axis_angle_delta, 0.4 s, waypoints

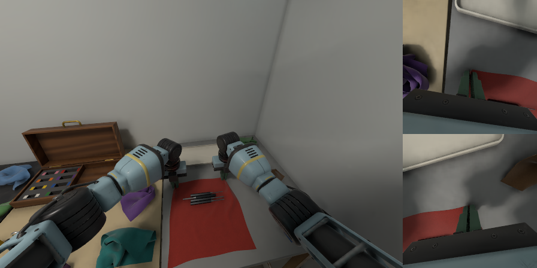R 616 -173 833, -1 0 -100, 4 -100 0, 3. L 600 53 833, 1 0 -100, 4 -100 1, 6. Base. Head -7 34. Camera 162 -11 1401, 82 -10 -56, -12 -99 0

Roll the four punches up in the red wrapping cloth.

right position: 0.0 0.0 -0.5; rotation: -0.59 -0.02 0.81 0.3; gripper: 0.5
left position: 0.0 0.0 -0.4; rotation: 0.92 0.29 -0.27 0.8; gripper: 0.7
base: 0.0 0.0 0.0
